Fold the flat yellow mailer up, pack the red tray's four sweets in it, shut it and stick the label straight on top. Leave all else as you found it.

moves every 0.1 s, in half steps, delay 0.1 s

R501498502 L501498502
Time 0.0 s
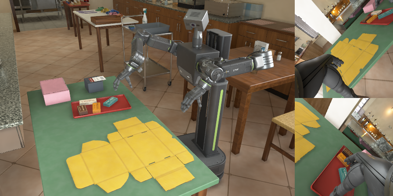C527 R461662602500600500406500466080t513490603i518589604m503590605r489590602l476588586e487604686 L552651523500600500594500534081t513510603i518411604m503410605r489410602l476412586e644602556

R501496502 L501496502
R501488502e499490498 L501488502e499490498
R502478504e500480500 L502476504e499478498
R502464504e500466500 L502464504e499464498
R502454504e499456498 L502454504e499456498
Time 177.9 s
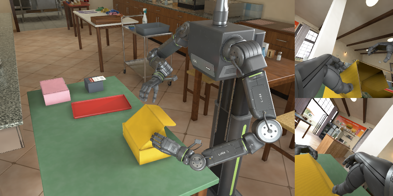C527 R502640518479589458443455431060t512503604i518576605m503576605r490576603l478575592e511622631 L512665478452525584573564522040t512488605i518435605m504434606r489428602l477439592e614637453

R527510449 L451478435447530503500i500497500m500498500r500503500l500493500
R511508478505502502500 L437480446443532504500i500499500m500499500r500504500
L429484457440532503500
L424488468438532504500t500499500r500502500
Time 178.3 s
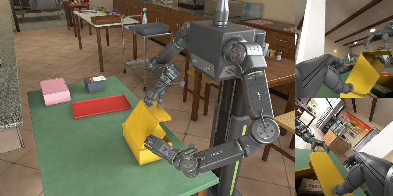C527 R506641509475591468444459428061t512502604i518576605m503576605r490576603l477577591e509631611 L504663467466549580572568489043t513489605i518433605m504433605r489432602l477432592e603630441

L419494498438530504500t500494500i500503500m500501500r500502500
L413502533438530504500t500498500i500502500m500502500r500502500l500501500
L408512570438532504500t500494500i500503500r500502500
L405518593438532504500t499500500m500502500r500502500l500502500e380486526
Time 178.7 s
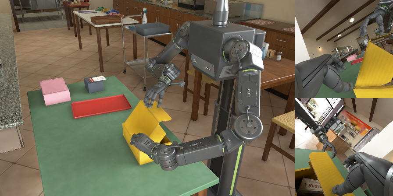C527 R506642509475591468444459428061t512502604i518576605m503576605r490576603l477578591e509631611 L490663467478575563566559452038t513485605i518435605m503435605r489434602l477432592e586624435

L403522607438532504500t500497500i500502500l500502500e374484541
L409528613441530505500t500501500i500501500m500499500r500502500e374482552
L431544617450526504500m500501500r500501500
L459558618461520503500
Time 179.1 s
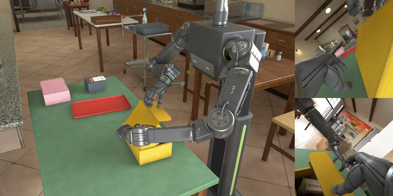C527 R506642510475591468444459428061t513502604i518576605m503576605r490576603l477578591e509631611 L474669484487592536552537423035t513484605i518437605m503435605r489436602l477434592e564621441

L487558602476512502500
L506548579488506502500
R503498501 L511528546
L510512522
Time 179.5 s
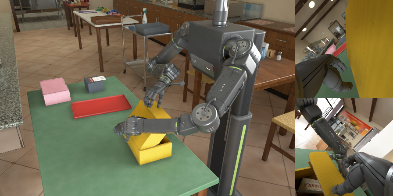C527 R506642510475591467444459428061t513502604i518576605m503576605r490576603l477578591e509631611 L471679500488597523546526415035t513485605i518437605m503437605r489436602l477434592e553622450

hold
hold
hold
R503506501 L509498504
R503512501 L515498506
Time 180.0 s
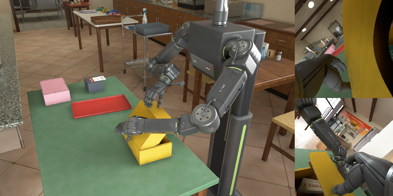C527 R506641510475591468444459428061t513502604i518576605m503576605r490576603l477578591e509631611 L471680502488597523546526415035t513485605i518437605m503437605r489436602l477434592e554623451

R503524501 L515500506
R502532499
R503546501
R500556500
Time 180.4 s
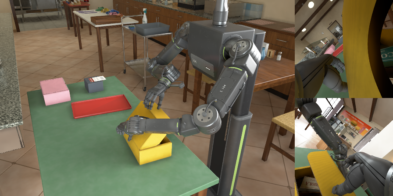C527 R506645510475591468444459428062t513502604i518576605m503576605r490576603l477578591e510632612 L473680502488597523546526415035t512484605i518437605m503437605r489436602l477434592e555623450

R497558499t500501500 L503498501
R491556496
R489554497e506504503 Lt502501500
R489552497e506504503 Lt503501500
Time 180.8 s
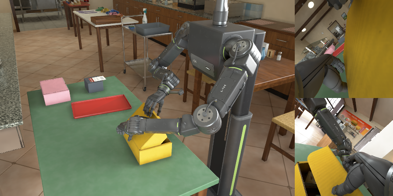C527 R506654509475591468444459428063t513501604i518576605m503576605r490576603l477578591e514634614 L473680502488597523546526415035t511484604i518437605m503437605r489436602l477434592e555623450

R497550499t499503501e509506504
R504546503t499504501
R512540505t498505501 Lt503501500
R515532506 Lt504501500
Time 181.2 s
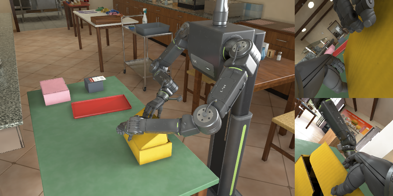C527 R505663509476591468444460428064t514499604i518576605m503576605r490576603l477578591e515635615 L473680502488597523546526415035t511484604i518437605m503437605r489436602l477434592e555623450

R517526507t497506500
R519520506502500499500
R519514506508504493500t498503500i500499500r500499500l500499500
R520512503517508486500t500504501i500495501m500498500r500494500l500495501
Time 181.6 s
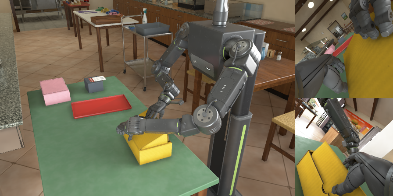C527 R508668510476592468444460428062t513502605i517578605m503576605r490576603l477578591e518636616 L473680502488597523546526415035t512484604i518437605m503437605r489436602l477434592e555623450

R522514502523510483500t501505501i500493501m500497500
R522516502522510481500t500498500i500498500m500499500r500502500l500503499
R518522504516506487500t500497499i501499500
R514526504i501499500 Lt500500501
